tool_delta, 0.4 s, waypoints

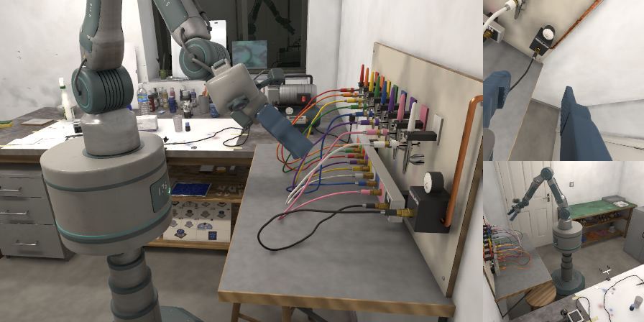R 98 220 580, 69 57 -45, -17 -48 -86, 80. Base. Camera 1363, -2 38 92, 100 4 0

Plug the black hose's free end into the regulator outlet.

done
